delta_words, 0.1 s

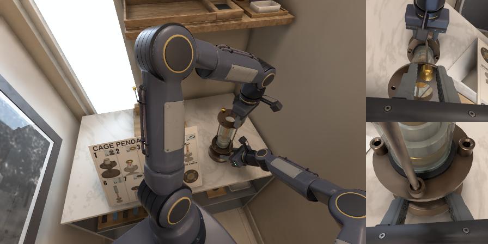R 220 773 439, -48 70 52, 73 0 68, 50. L 221 515 429, 0 100 0, -72 0 -69, 27. Base. Head 54 50. Camera 1541, 0 77 64, 100 0 0

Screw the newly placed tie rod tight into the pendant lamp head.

R left 1 down 8 near 1 tipnear 1 L right 0 ccw 11 close 8 B500500500 E499500
